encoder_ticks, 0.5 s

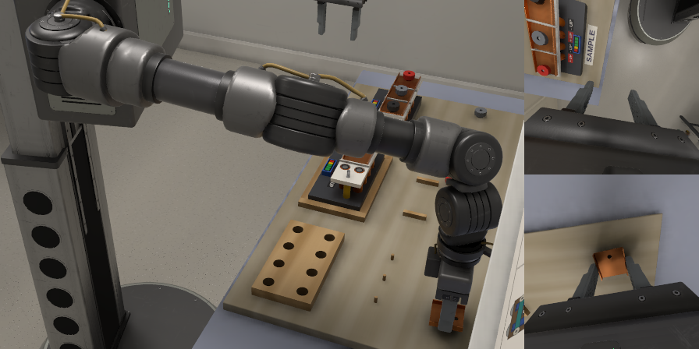R joints 90 17 -123 37 -69 25 -58, 677 -347 49, 0 -1 -100, -13 -99 1, 49. L joints 121 47 -122 124 -72 13 60, 442 326 189, -1 0 -100, -97 23 1, 63. Torso joints 745. Base. Camera 526 -1225 949, -13 79 -60, 99 16 -1
3069,2243,651,2470,1266,2334,1391,49,3421,2581,665,3455,1229,2193,2729,63,745,0,0,2048

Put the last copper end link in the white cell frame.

3153,2299,764,2915,1229,2175,2158,43,3421,2581,665,3456,1230,2192,2730,63,745,0,0,2048
